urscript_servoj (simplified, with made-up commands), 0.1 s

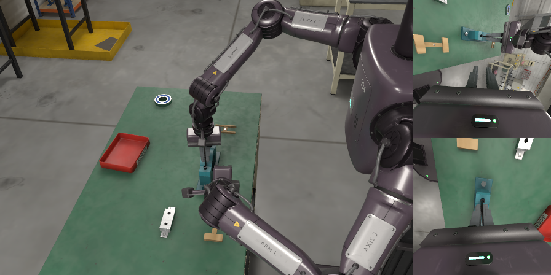R joints 94 22 -127 77 -56 12 -134, 545 -156 133, 0 1 -100, 98 20 0, 5. L joints 25 40 -31 104 -69 -1 124, 458 38 241, 8 -81 -58, 3 -58 81, 18. Torso joints 910. Base. Camera 352 802 1076, 14 -74 -66, -99 -15 -4
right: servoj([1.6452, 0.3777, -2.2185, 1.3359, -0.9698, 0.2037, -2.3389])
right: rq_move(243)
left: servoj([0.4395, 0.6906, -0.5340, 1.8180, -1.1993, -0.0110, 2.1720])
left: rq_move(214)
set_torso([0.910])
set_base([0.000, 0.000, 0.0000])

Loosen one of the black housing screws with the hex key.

right: servoj([1.6596, 0.3991, -2.1832, 1.3474, -1.0154, 0.2051, -2.2322])
right: rq_move(254)
left: servoj([0.4409, 0.6896, -0.5350, 1.8151, -1.1997, -0.0109, 2.1712])
set_base([0.000, 0.000, 0.0001])
